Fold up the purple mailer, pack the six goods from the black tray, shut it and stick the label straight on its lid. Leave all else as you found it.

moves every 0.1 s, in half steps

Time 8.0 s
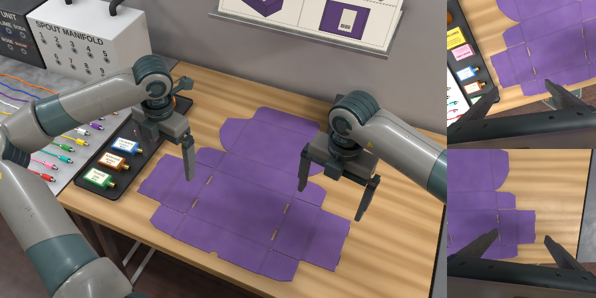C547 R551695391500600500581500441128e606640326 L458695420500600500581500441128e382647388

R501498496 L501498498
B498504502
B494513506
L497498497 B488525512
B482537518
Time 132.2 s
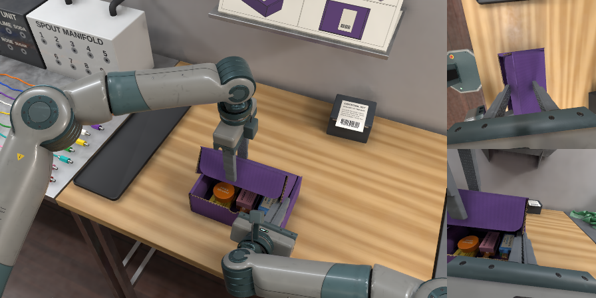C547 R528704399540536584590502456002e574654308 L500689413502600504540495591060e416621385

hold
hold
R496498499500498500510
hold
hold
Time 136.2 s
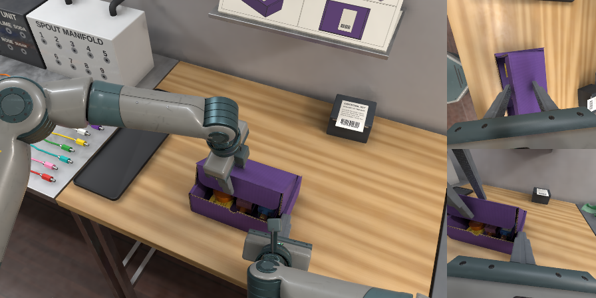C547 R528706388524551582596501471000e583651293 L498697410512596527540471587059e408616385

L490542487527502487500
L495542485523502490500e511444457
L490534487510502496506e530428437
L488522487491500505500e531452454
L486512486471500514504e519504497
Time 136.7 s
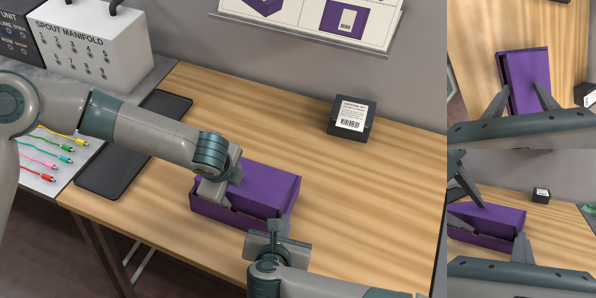C547 R528706388524551583596501471000e583651293 L497704407516592535539461583070e409606377

L485510483458500520500
L487512484452500524500
L488514482451500526500
L491516485457500521500
L494524489468500515500
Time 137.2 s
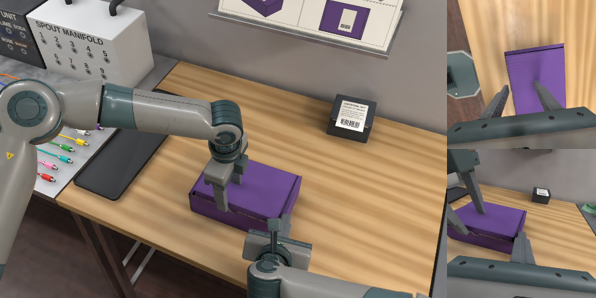C547 R528706388524551582596501471000e583650293 L495706404503600509542491590070e412615383

L495526491
L496520494490500504500
L497512497
hold
hold
hold
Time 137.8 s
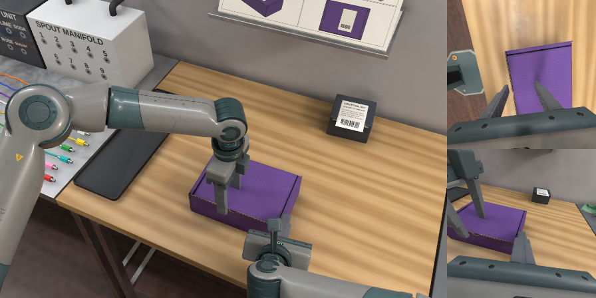C547 R528706388524551582596501471000e583651293 L495709404500600501542499591070e414620385

R511484500501508507500 L493468508499510502497
R527454498509516515500 L485440520497522501492e488488497
R551442497522530526500 L474434543498540499500
R568440493535540536500 L464452559498556499494
R578456488541548542500 L456476571500568500500
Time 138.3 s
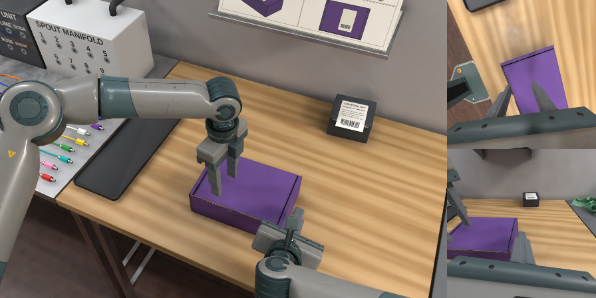C547 R536698387531545584588519457000e586651288 L491700411500600500561500579056e411619386

R584466499543550548510 L455492581500574500493
R581478539539544552508e515554484 L456496583500574500500
R577488583534536559513e506548502 L454498583500574500494e481540525
R571494619533528563500e496546520 L452496582502574501500e485534520
R571496634530526564509 L452496582502576501493e490536520
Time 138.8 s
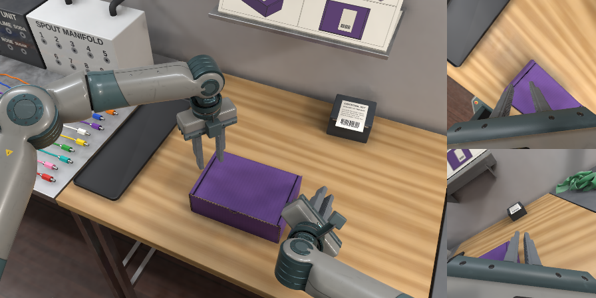C547 R552695400538539584558561446020e588661285 L482699427500600500592500538035e405626391

R569498640532524565500 L452496582502576501500e493538519
R568498642530524566506 L454496576500572500500e497538518
R568498642531524567500 L467498556500552500500
R567500639530522564500
R561514632527520556500
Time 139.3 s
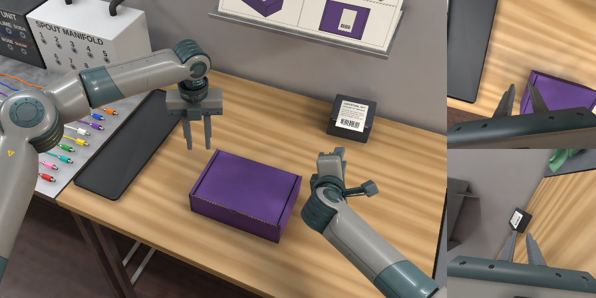C547 R566695429535539585513588454026e584671295 L476699439500600499600500501036e403632394

R558530625524518548500
R550548617519516540500
R542558605515514532503 L496498499
R527546573511508520500
R512526539
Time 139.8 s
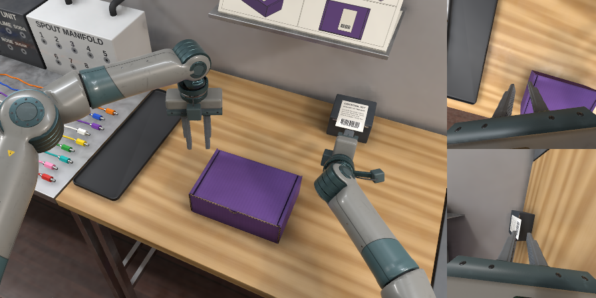C547 R575704449534539586487592463029e575681309 L476699440500600500600500500036e403632394

hold
hold
hold
hold
hold
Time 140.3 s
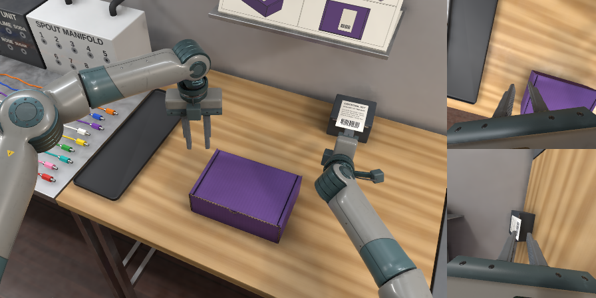C547 R576705451534537586486593465029e574683310 L476699440500600500600500500036e403632394

hold
hold
hold
hold
R499496497
R499494497
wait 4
R503508519
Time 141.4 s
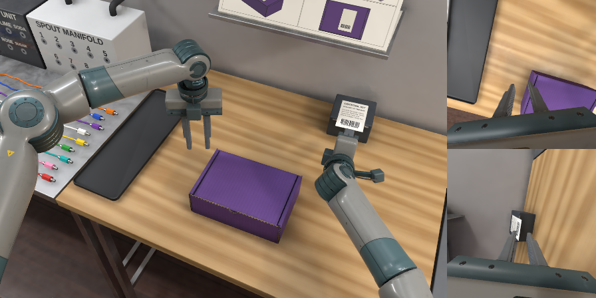C547 R576705451534537586487593465029e574682310 L476699439500600500600500500036e403632394

R508518540
R514522555
R517518559
R519508555
R518502551500500500500
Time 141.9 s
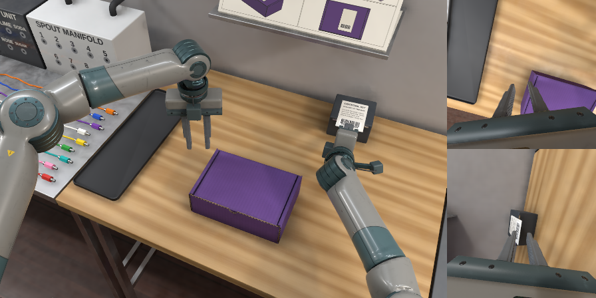C547 R578708460534538586487593465029e567683318 L476699440500600500600500500036e403632394

R512498535
R506496517500500500472
R500490504
R501484498
hold
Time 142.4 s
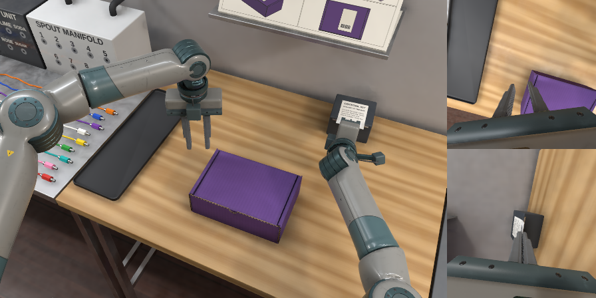C547 R580707465534537587487593465002e563682322 L475699439500600500600500500036e403632394

hold
hold
hold
hold
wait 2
R497490492e498482506
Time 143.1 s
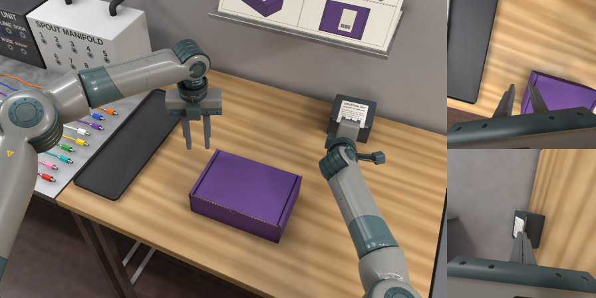C547 R580706466534536587487593466000e564682322 L475699439500600500600500500036e403632394

R494472487
R491452479
R487434469
R482424454
R473422438
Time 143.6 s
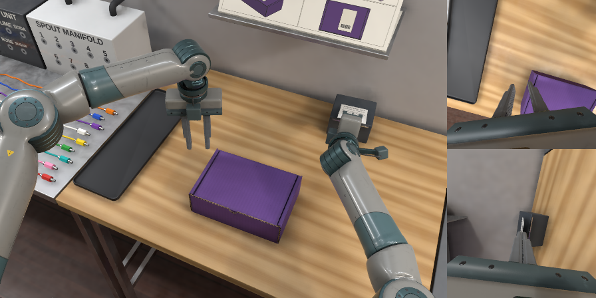C547 R579697462534537586487593465000e567676319 L476699439500600500600500500036e403632394

R460426417
R447432401
R427448397500502500500
R410460403
R392478414500504500500
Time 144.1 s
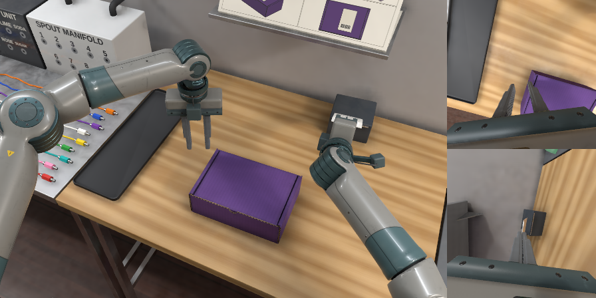C547 R570686446534537586487593465000e577671307 L476699439500600500600500500036e403632394

R384490423e500496500
R378496427499504502500e494494509
R378498429
R376498428500504500500
R374500428
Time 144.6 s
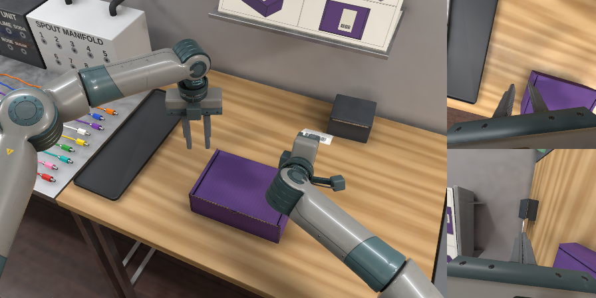C547 R545684429536537585485593466000e576670308 L476699439500600500600500500036e403631394

R374500428498504499500
R376500428
R376498428499504502500e452492556
R378500429500504500500e444472559
R387514433500504500500e446454554
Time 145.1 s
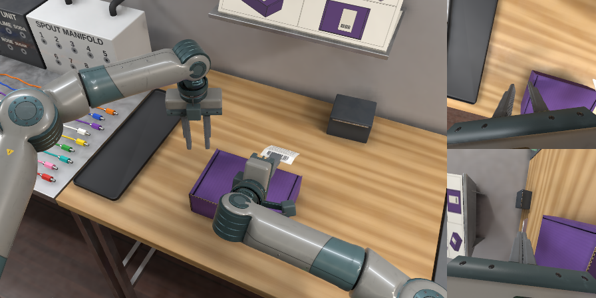C547 R520684414538538585485593466000e569668317 L475699440500600500600500500036e403631394

R402526443500504500500e446444549
R434528461e461458534
R464518477
hold
hold
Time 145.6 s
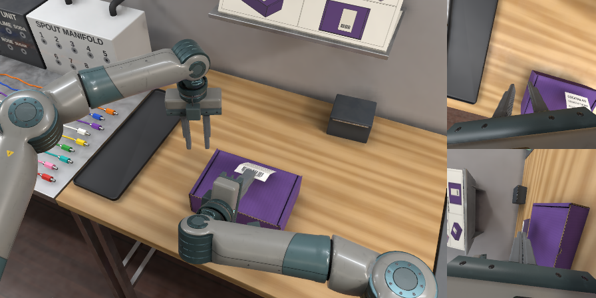C547 R508688407539537584484593466000e561660323 L475699440500600500600500500036e403632394

hold
hold
R498514499e500496500 L533496483504512500500
R496530499e497488501 L568496471509524499500
R496544494498498499500e493480501 L599494458512534498500
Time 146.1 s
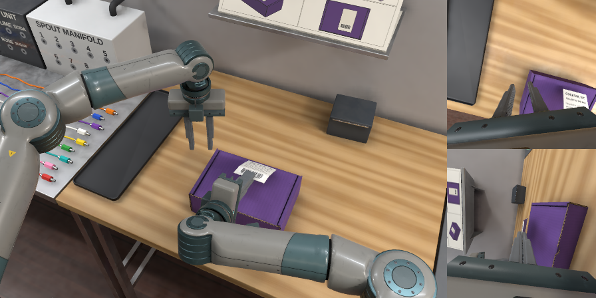C547 R507689407539538584484593466000e561659324 L477699439500600501600500498036e405631394

R494548487e493476501 L609494455512538498500
R492548482e495486502 L609494453512538496500
R490548481500500500500e491492507 L609494455512538496500
R492548482e490496509 L607496455512536496500
R493546484e490498509 L604500456512534496500
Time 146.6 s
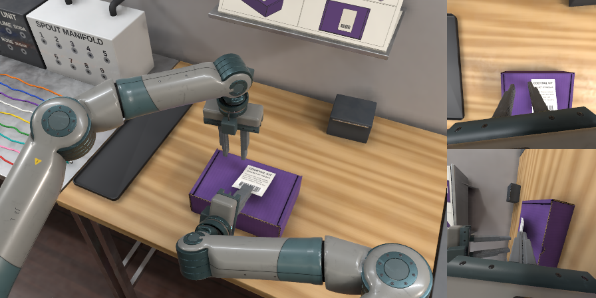C547 R506699405539538584485593465000e559656325 L499698431503600508596500472036e421632388

R496534490e495506507 L593516457510526497500
Re499508504 L575530463
L547530474503508499500
hold
hold
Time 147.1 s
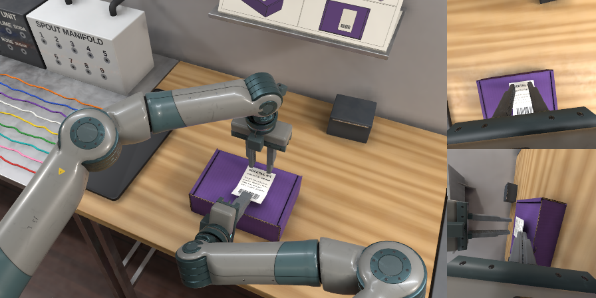C547 R506705403539538584484593466000e558657326 L515702424505599513591501459036e432635384

hold
hold
R499498497 L496512499
L496526499
L496538499
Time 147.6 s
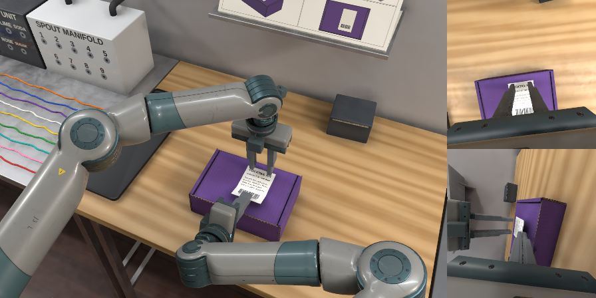C547 R506705403539538584484593465000e558657326 L516704423505599513591500458036e432636385

L498540499
L498528499
R499498497500500500510
R499496497500500500509
R497494497
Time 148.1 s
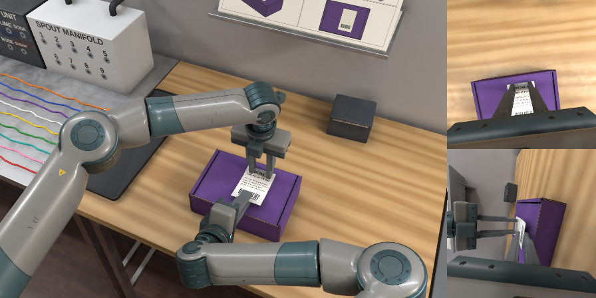C547 R506704403539538584484593466010e558657326 L516708423506599513591500458035e431638386

R493492486e493480501
R485492472e483458504 L499514497
R481492462e476442506 L496498494
R484490455e478438502 L493482486
R515478441498500499500e510442474 L483484463
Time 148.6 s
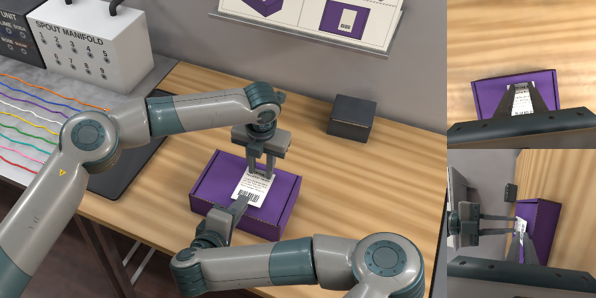C547 R503703398539538584484593466009e555649326 L515707423505599512591500458036e431637386

R553464433496498499506e550446436 L472490441
R584456435488494493500e584444398 L473510444
R602460444477488487507e597440371 L483526463
R607466459469484481500e593442361 L493526484
R609470466466480478507e582446354 L496514494
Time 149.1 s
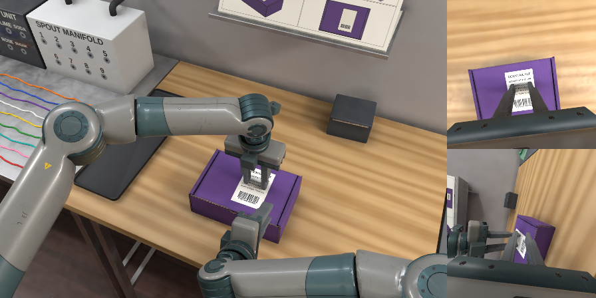C547 R519696387537543582492590456022e569637308 L512708415506599514591500458035e425633387

R605472469464480477500e570452358 L495498491
R604472471464480477507e558458362 L490482483
R603470470464480477500e547464368 L480484459e484476496
R598470470465480480500e534470384 L469490442
R570474476476486486500 L472510446
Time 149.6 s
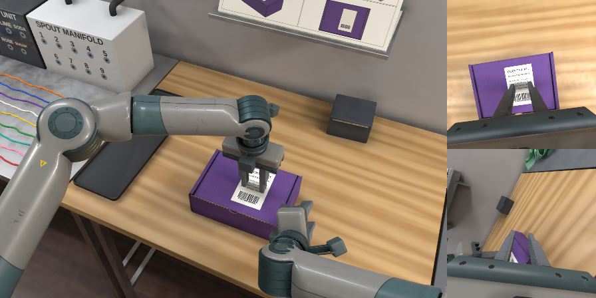C547 R538692382534556576512577438036e581628280 L511706412505599513591500458036e422630387

R538486487486492492500 L480528464
L490528487
R502500501
L496518499
hold
hold
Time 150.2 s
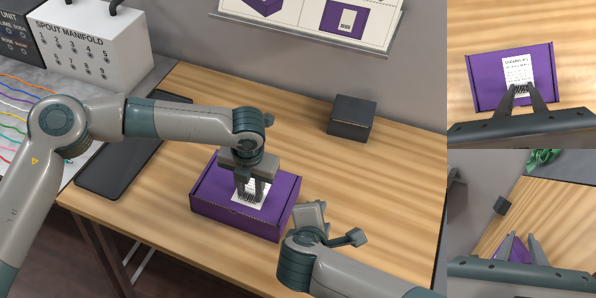C547 R545689380533560573518571432036e582627274 L508708406506599513591500458036e420629387

hold
hold
R499500502
R499500504
hold
R497500501
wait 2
L489472500500500500500
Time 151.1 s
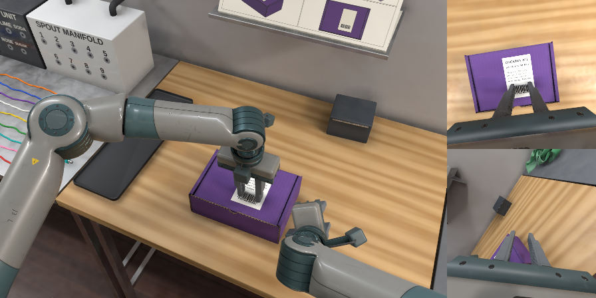C547 R545690380533560573518571432036e582627275 L508708406506599513591500458036e420629387

L476434501502500501500
L441414508505500498500e439448497
L402420512510500496500
L372444518511500494500
L358464521511500494500
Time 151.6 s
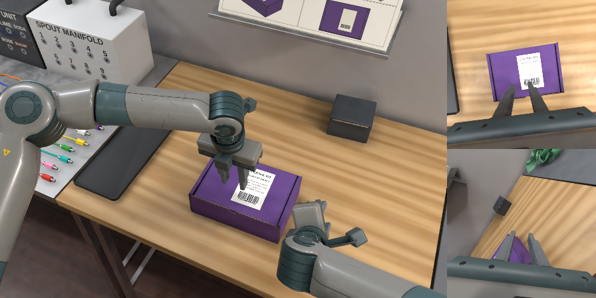C547 R545690380533560573518571432036e582627275 L496696408508598517591500458036e406620388

L355472524511500494500e350474509
L355474524513500494500e348478502
L355474522513500494500e349484495
L355472522513500494500e348494491
L355474522513500494500e349504485
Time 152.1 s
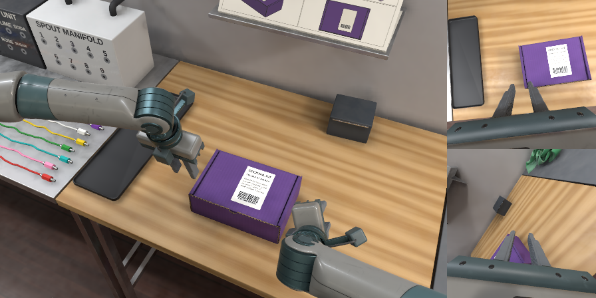C547 R545690380533560573518571432036e582627275 L467691413512596526591500458036e374615388

L363476520511498494500e357512481
L400482514508498497500
hold
L480496501
hold
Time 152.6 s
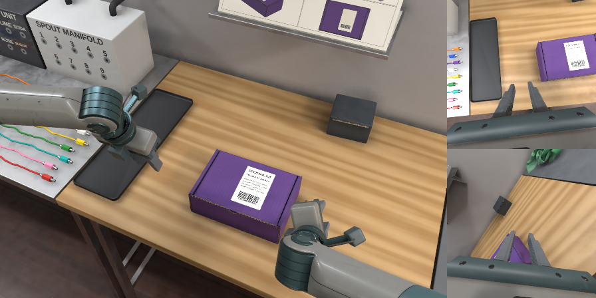C547 R545690380533560573519571432036e582627275 L449688415515594532591499459036e354617385

hold
hold
hold
hold
hold
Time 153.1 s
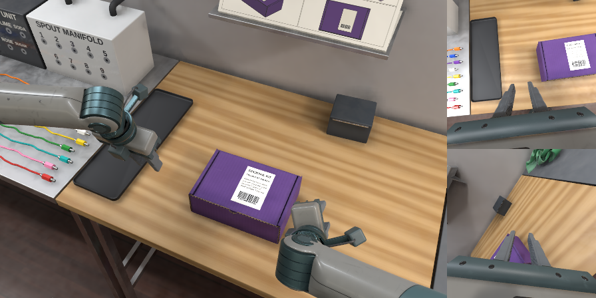C547 R545690380533560572518571432036e582627275 L449688415515594531591500459036e354617385

hold
hold
hold
hold
hold
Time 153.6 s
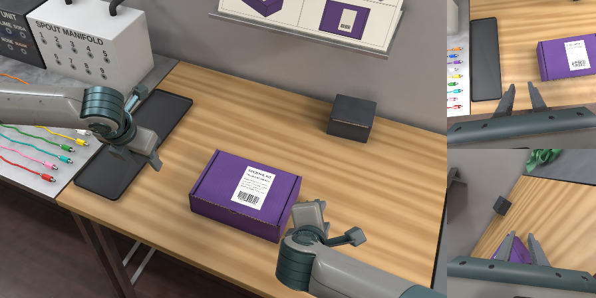C547 R545690380533560572518571432036e582627275 L449688415514594531591500459036e354617385

done
